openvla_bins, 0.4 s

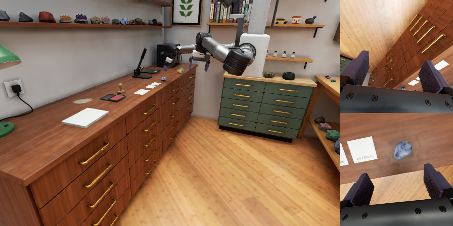R -24 -408 1750, -33 77 55, 38 -42 82, 94. L 177 -284 1216, -12 87 49, -99 -8 -10, 94. Base. Camera 631, 2 -91 -41

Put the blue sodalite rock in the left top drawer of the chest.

113 134 152 121 174 158 255 128 128 128 128 128 128 255 128 128 128
